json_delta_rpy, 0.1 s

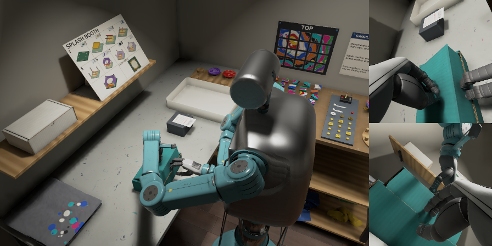R 396 0 82, 81 0 -59, 59 0 81, 30, tips 15 24 125, 22 68 125, 4 69 125. L 471 3 132, -6 12 -99, -46 88 13, 0, tips 15 -43 124, 21 -54 125, 4 -49 125. Base. Camera -17 822 1129, 30 -71 -64, -93 -36 -5

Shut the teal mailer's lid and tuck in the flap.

{"right": {"position": {"x": -5.1, "y": -1.5, "z": 1.1}, "rotation": {"roll": 0.2, "pitch": 0.6, "yaw": 0.0}, "grip": 0.33}, "left": {"position": {"x": -2.7, "y": -0.1, "z": -3.5}}}
